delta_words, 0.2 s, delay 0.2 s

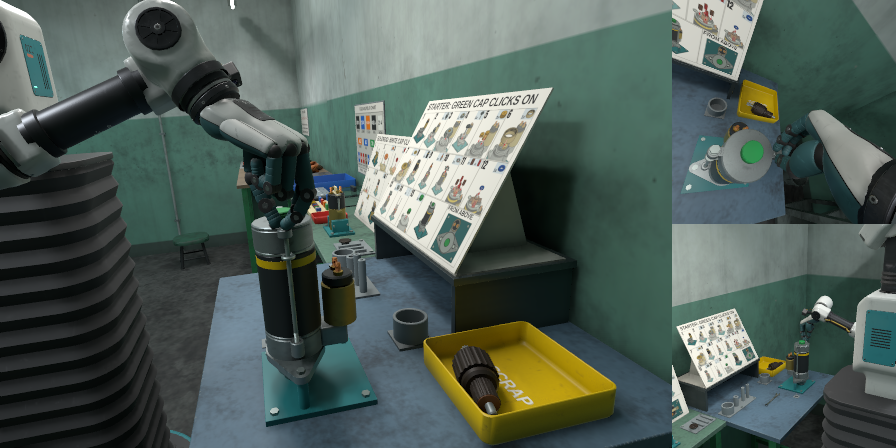R -70 110 466, 1 100 0, 97 -1 -24, 0, tips 14 39 124, 24 53 125, 7 54 125, -10 41 57, -22 41 52. Base. Camera 361, -2 25 97, 100 7 0

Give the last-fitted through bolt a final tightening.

R right 1 down 2 away 2 cw 45t503513495i498494498m499494497r499503498l500501499
